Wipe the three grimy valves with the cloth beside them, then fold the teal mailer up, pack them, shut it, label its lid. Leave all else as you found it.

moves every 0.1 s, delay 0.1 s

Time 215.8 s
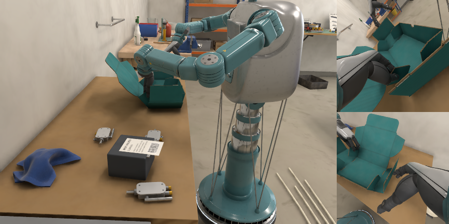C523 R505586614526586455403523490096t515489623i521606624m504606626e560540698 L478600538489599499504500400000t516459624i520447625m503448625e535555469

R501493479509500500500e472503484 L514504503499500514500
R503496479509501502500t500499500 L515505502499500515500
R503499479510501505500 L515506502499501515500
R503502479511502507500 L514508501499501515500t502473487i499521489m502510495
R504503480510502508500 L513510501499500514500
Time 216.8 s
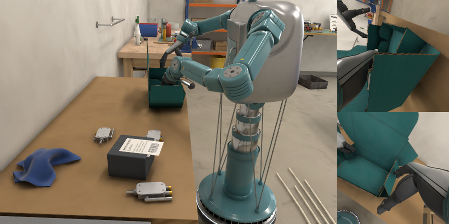C523 R506585601515596476401515498096t515488623i521606624m504606626e542545685 L488604540445583498504500400000t516459624i521447625m504449625e552560457

hold
Ri501499500
R500502497502499502500i501497501
R499506493505499506500i500496501
R499509490507499509500i500494502 Lt501473487m501509496
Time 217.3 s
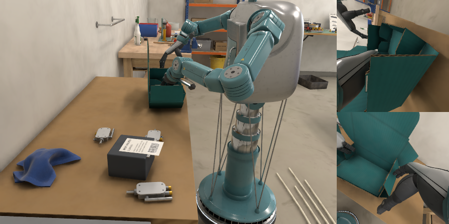C523 R506587600510598480400509498096t515488623i521603624m504606626e540546683 L488604540445583498504500400000t516459624i521447625m504449625e552560457

R499511489507499510500i500494502
R500511489507499510500i500493502
R500511490508499510500
R500511491507499511500
R502512494506500512500
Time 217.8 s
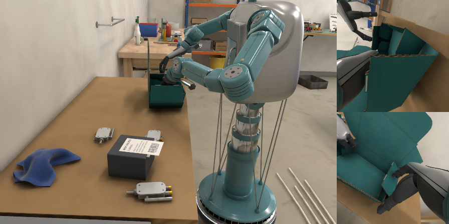C523 R505592595491599493401491496096t515488623i521596626m504606626e535552674 L488604540445583498504500400000t516459624i521447625m504449625e552560457

R503512497504501513500e499511490
R503513498504500514500e500511491
R501512499503500511500t500502501i500503500e501509493
R498510499t500506502i500502500m501498500
R495508500t500515503i500493501m501495500
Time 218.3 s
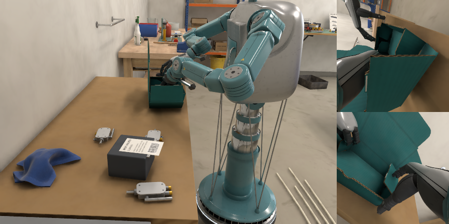C523 R505597594473596499404473496096t515489624i521600626m504606626e535557669 L488604540445583498504500400000t515459624i521447625m504448625e552560457

R494506500t501528504i500483502m500490501
R495507501t501527503i500480501m500489501
R495506501t501532500i500476499m500488500
R496504500i500482499
R496505500t501525497i500480498m500492499
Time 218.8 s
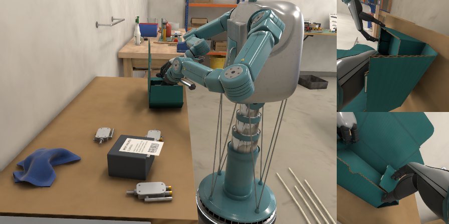C523 R503598594473596499404473496059t514514628i520586627m504590626e535557670 L488604540445583498504500400000t516459624i521447625m504449625e552560457

R496506500t502520496i500482498 Lt500473487
R497507500t503513497i500486498m500498499
R497508500t503505498i500490499m500501500
R497510501t503498499i500496499m500504500
R498510501t502494500i500499500m500505500
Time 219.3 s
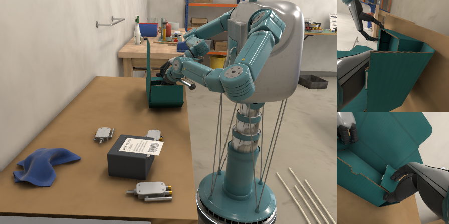C523 R502598594471596498404471496056t513515626i520582625m504589625e535557670 L488604540445583498504500400000t515459624i521447625m504449625e552560457

Rt503507498i501487499m500490499
Rt502506498i501489499m500489499
Rt501500499i501493500m500493500
Rt500503499i500491500m500496500
Rt500503500i500492500 Li498522488
Rt500502500i500493500m500497500
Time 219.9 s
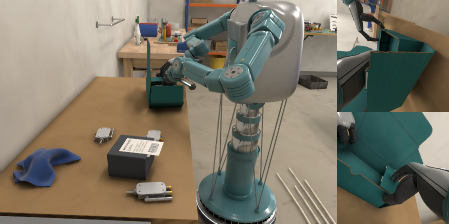C523 R502598594471596498404471497054t515513625i521580625m504582625e535557670 L488604540445584498504500400000t515459624i520447625m504449625e552560457

Rm500498500
R501509501t500499500i500497500m500500501
R502508501i501500500
R503507501t500497500i500504500m500502500 L499502500
Rt500497500i500504500 L499500500t500480491i499517492m501506497
R502506501 Lt500493498i500506498m500502499
Ri501502500 Lt500501500i499499500m500499500
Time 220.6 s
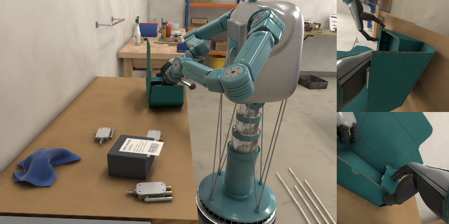C523 R503598594472596498404472496060t515510625i521584625m504586625e535557669 L488604539446584498504500400000t516461624i523447625m504449625e552560457

Ri501502500 L500501500i497498500
Lt500501500i499498500m500498500
Rm500497501 Lt500501500i499498500m500497500
Rm500496501 Lt500505500i500494500m500493500
Lt500512500i500489500m500487500
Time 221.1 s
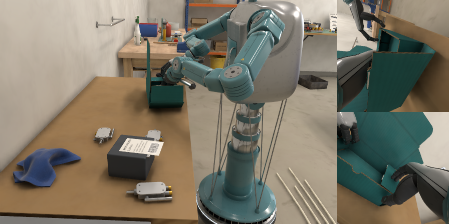C523 R503598594472596499404472496062t515509625i521586625m504587625e535557669 L489604540446584498504500400005t515463624i520443625m504444626e552560457

Ri500499500 Lt500516500i501484500m500484500
Rm500495501 L499500500t500518500i501482500m500482500
Lt500512500
hold
R500506501m499495501 Li500498500
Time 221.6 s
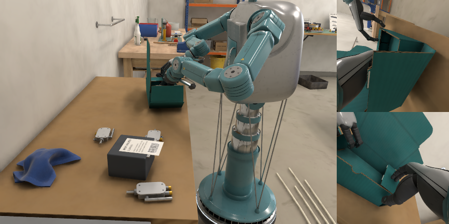C523 R503598594472596499404472496061t515509625i521585625m504586625e535557669 L489604539446584498504500400045t515483624i521422625m503423626e552560457

Rm499494501
hold
Rm500494501 Lm501500500
L502499502t500502500i500498500m501498500
L516491512501497498500
L529481522501493496500t500502500m500497500
L529467521500493497500t500503500i500497500m500497500
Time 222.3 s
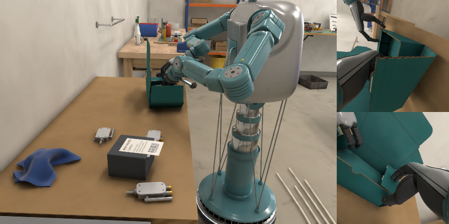C523 R503598594472596499404472496061t515509625i521585625m504585626e535557669 L495600544449586496508500400050t515486624i521420625m504421626e552562458

Rm500494500 L519458513500496498500i500498500
L510459500503499495500t500503500i500497500m500497500
L504467489505500491500
Rm500494500 L500476481507500487500t500502500i500498500
L498483477509501485500t500502500m500499500
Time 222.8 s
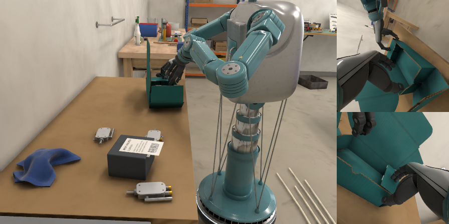C523 R503598594472596499404472496061t515509625i521585625m504585625e535557669 L501583544457590498512503401057t515489624i521417625m504417626e549555455

L498487474510501483500
L498488474510501483500i500499500m500499500
L498488474510500484500
L499490475510500485500
L500495476510500490500
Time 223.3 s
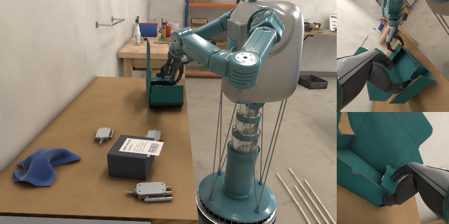C523 R503598594472596499404472496061t515509625i521585625m504585625e535557669 L501576530487598516514518403059t515490624i521416625m504416626e556547448

L501499477510499498500
Rm500493500 L502504478510498506500
L503508479510497512500
L504510479510496515500
L504511480509496516500
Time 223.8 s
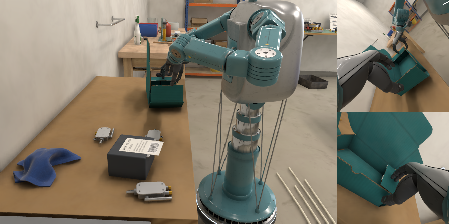C523 R503598594472596499404472496061t515509625i521585625m504585625e535557669 L502577520479592532515535408059t515490624i521416625m504416626e572541440

L503512480509496516500
L502511481508496515500
L500508487505497510500
L500504495e502493499
Rm501493501
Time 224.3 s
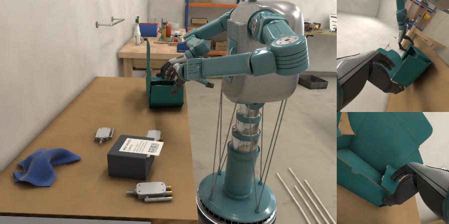C523 R503598594472596499404472496061t515509625i521585625m504585625e535557669 L502582511457580542511550414059t515490624i521416625m504416626e581533437

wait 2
Rm500493500
hold
R501506501
R501504501
R501503501
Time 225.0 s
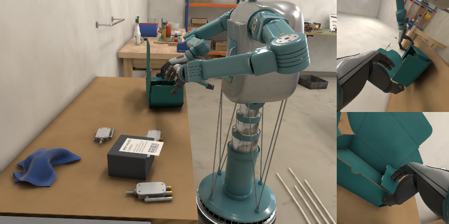C523 R503598594472596499404472496061t515509625i521585625m505585626e535557669 L502582512457580542511550414059t515490624i521416625m504416626e581532437

R501503501
R501503501
hold
Rm499493499
R501503501
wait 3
Rm500496500
L500497505498501497500
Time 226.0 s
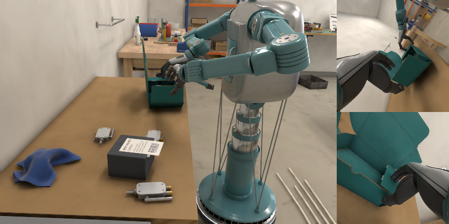C523 R503598594473596499404473496060t515509625i521585625m504583625e535557670 L502582512457580542511550414059t515490624i521416625m504416626e581532437

Rm501497500 L501493513495503491500
L500490519492504486500
L499489521490504484500
Rm500498500 L499490521490503484500
L500490521490503484500
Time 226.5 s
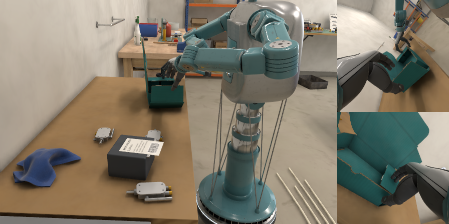C523 R503598594473596499404473496060t515509625i521585625m504583625e535557670 L503577520478592531514535407059t515490624i521416625m504416626e571540440

Rm500498501 L501493523490503486500
Rm500499501 L501497527489503488500
L502505533487502493500
L504514539484502498500
L505524537485502501500
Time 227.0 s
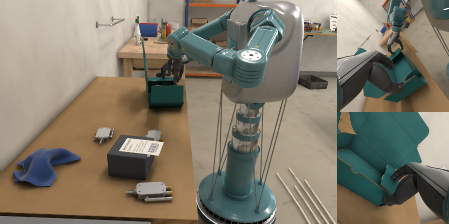C523 R503598594473596499404473496060t515509625i521585625m504583625e535557669 L505579535495599509514510401059t515490624i521416625m504416626e551548451

Rm500499501 L505535528490501502500
Rm500500501 L504540515495500501500
L504538506
L502532501
L502526500
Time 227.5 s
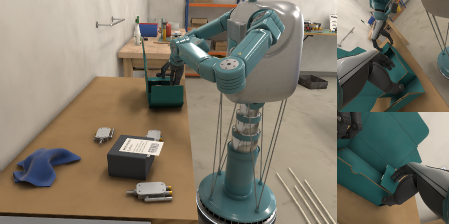C523 R503598594473596499404473496060t515509625i521585625m504584625e535557670 L507595542493600499513500401059t515490624i521416625m504416626e548557458

Rm500501500 L503518500
L505507501
L506501501
L507499501
L506499501
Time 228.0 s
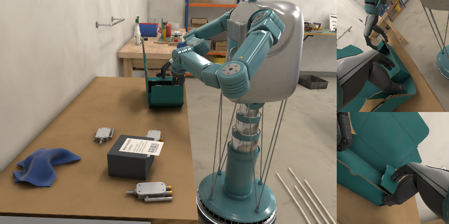C523 R503598594473596499404473496060t515509625i521585625m504584625e535557670 L510601543493600499513500401059t515490624i521416625m504416626e550558457

Rm500501501
hold
hold
hold
L494480498
R499504500 L488459496
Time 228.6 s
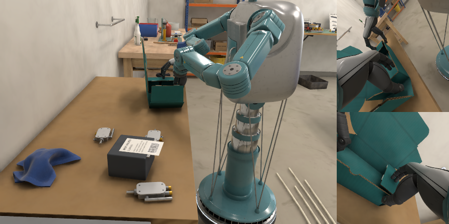C523 R503598594473596499404473496060t515509625i521585625m504584625e535557670 L510598542493600500513500401059t515490624i521416625m504416626e549557457

R499505500 L488449493501500500500
R500506500m500502501 L491451488503500499500
R500507500 L490463473509499498500
L488476460514499498500
R499507501 L489489457516498501500
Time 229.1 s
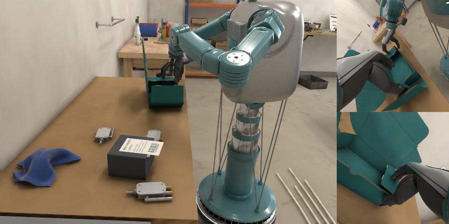C523 R503598594472596499404472496061t515509625i521585625m504585625e535557669 L504576530495599514514514402059t515490624i521416625m504416626e552548450

R499507501i500499500m501502502 L492497463515497505500
L496504471513497510500
L499508477511496514500
L501511480510496516500e537479485
L502512481509496516500e532476488
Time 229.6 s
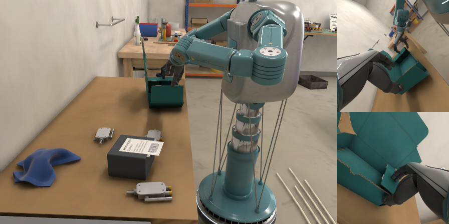C523 R503598594472596499404472497060t515509625i521585625m504585625e536557670 L502578518476591533515537408059t515490624i521416625m504416626e572540440

L502512481509496516500
L501512482508496515500
Rm500502503 L499509487505497510500
hold
hold
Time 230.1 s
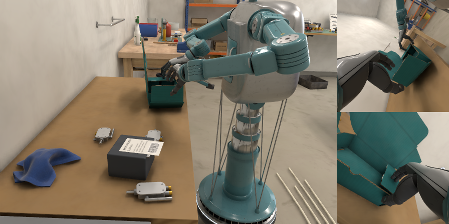C523 R503598594471596499404471497060t515509625i521585625m504584625e536557670 L502582511457580541511550414059t515490624i521416625m504416626e581533437

hold
hold
Rm500503502
hold
hold
L498501500
Rm500503501
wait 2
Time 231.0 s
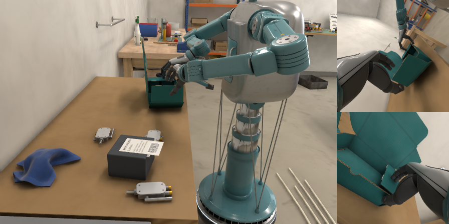C523 R503598594471596499404471496060t515509625i521584625m504584625e536557669 L502582511457580541511550414059t515490624i521416625m504416626e581533437

Rm500503502 L497512493506500502500
L496524486512499504500e510537507
L495530486512498504500e514550512
L495530493509498503500e512550516
L496527504505499502500e505541516
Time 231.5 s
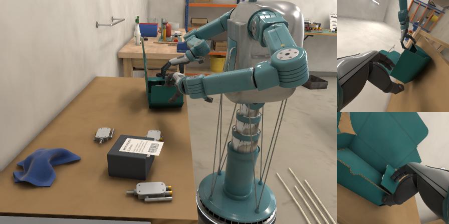C523 R503598594472596499404472496060t515509625i521584625m504585625e536557669 L500592507452571552509563423059t515490624i521416625m504416626e585550441

L496523512e501532514
L496513517e498522511
L495503520500500499500e497515509
Rm501504502 L496496521500501498500e495510507
L496492521500502498500
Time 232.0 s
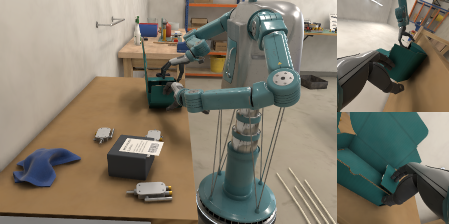C523 R503598594472596499404471496060t515509625i521584625m504585625e536557669 L498597516453570554509565424059t515490624i521416625m504416626e585562447

L495491520500502497500
L495492520501502497500t500499500i500501500m500501500
L495497519506502499500
L496502520512502500500t500498500i500502500m500502500
L495506520516502501500t501495500i500503500
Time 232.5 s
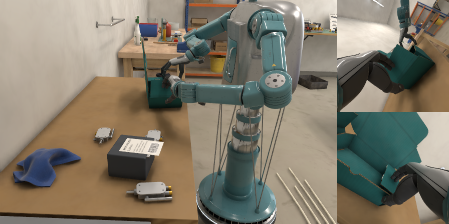C523 R503598594472596499404471497060t515509625i521584625m504585625e536557669 L497594526457568559509568428058t515490624i521417625m504417626e580567451

L495507520516502501500t501488499i500507500m500504499
Rm500503502 L495507519516502501500t501480498i500512499m500507499
L495505519514502500500t501480496i499513498m500508498e498528531
L495502521505501499500t500491498i500506499m500504499e496516519
L496498521496500499500t500507501i500495501m500498501e493502502
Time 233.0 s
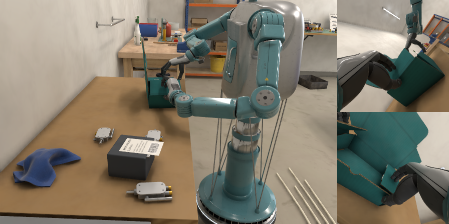C523 R503598594471596499404471497060t515509625i521584625m504585625e536557669 L495596538459550576506585447027t516470622i521431624m504425624e579582465

L497497514494500499500t499517502i500488501m500494501
Lt501517502i500489501m500494501
Lt501514501i500492500
Rm501498501 Li500495500
Lt500501500
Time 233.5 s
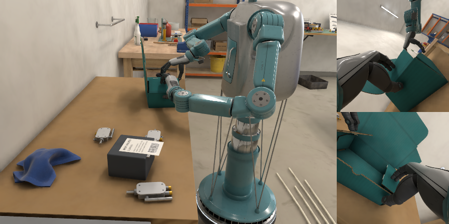C523 R503598595471596499404471497062t515509625i521585625m504588626e535558669 L495595541460555573507582443057t515490624i521418625m504419625e577580464

Rm501497500 Lt500498500
Rm501496500 Lt500497500
L499501501499500500500t500497500
Rm501495501 L498502503494499499500i500501500
L497503506487499499500t500499500m500499500
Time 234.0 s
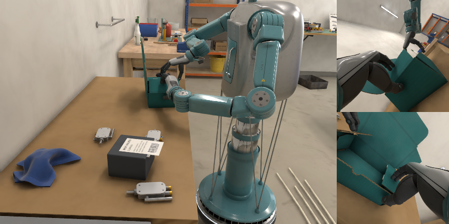C523 R503598595471596499404471497062t515509625i521584625m504588626e535558670 L495596542459559570508578438056t515488624i521416625m504419625e577580463

Rm501494500 L496504508484499498500t500501500
Rm501493500 L496504508484498498500t500500501i500502500
Ri499500501 L497505506484498499500t500499500
Rm501492500 L498505505483498500500t500499500
L498505505483499500500t501492499i500505500m500502500
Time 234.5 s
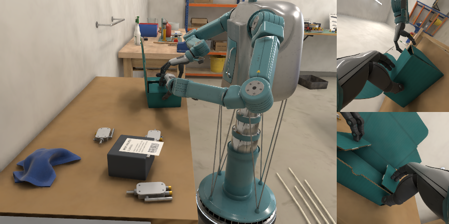C523 R503598594471596499404471497062t515509625i521585626m504587626e535558670 L494599544458576550511559420057t515489625i521417625m504418625e567568454

Rm501492500 L499506504484499500500e475470489
Rm501491500 L499507504484498500500m500503500
Ri500501500m501491499 L499507504484498501500t500494500i500505500m500503500
L499508504484498502500
Ri500501499m501491499 L499510504484498502500t500494500i500504500m500502500
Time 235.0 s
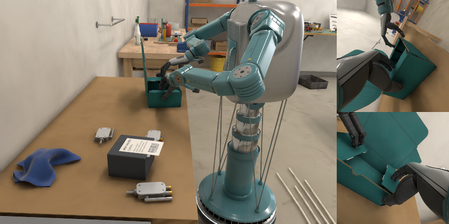C523 R503598594471596499404471497061t515509625i521585626m504586625e536558670 L493602545455585525512534407048t515485624i521422625m504421625e558559453

Rm501491499 L498511503484498503500t501493500i500503500m500502500
L498511502484498503500i500503500m500502500
L499513501484498503500
Rm500491500 L499513500484499503500t501493499i500504500m500502500
Ri500499500 L500512499485499503500t501492499i500504500m500503500
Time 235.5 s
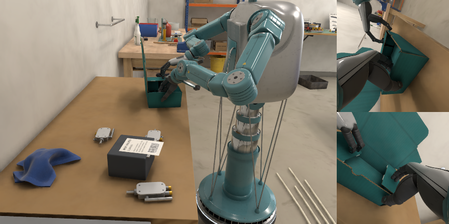C523 R502598594472596499404471497061t515509625i521585625m505585625e535557670 L492607544447585498513506401041t515481624i521425625m504424625e555565459

L500511499488500502500t501492499i500505500m500504500
L500511499490500502500t501491499i500506499m500504499
L500510497490500502500t501490499i500507499m500504499
Rm500491501 L500509494488500500500t501490498i500507499m500504499
L500507491487500498500t501490498i500506499m500504500
